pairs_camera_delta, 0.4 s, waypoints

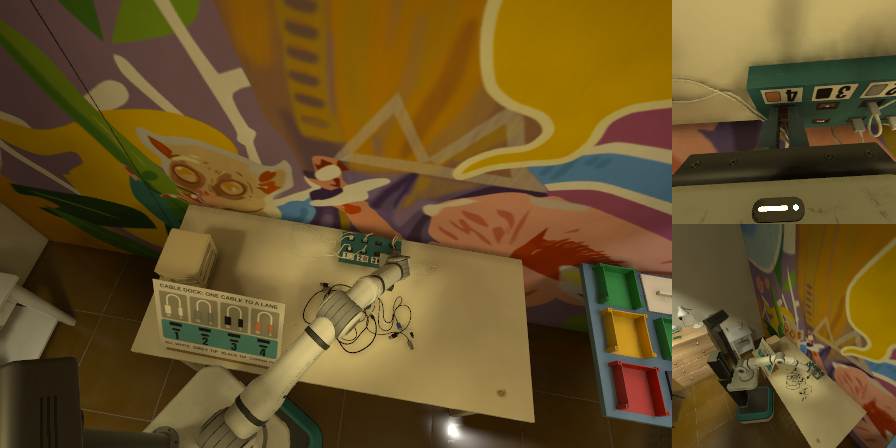R 218 128 1548, 5 -8 100, -99 -15 4, 10. Base. Camera 2194, 6 -48 -87

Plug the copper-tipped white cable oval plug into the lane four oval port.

position x=+0 y=-2 z=+1 rotation rx=-4.3 ry=-1.0 rz=+0.1 grip=-10 | base forward=+0 left=+0 turn_left=+0.0
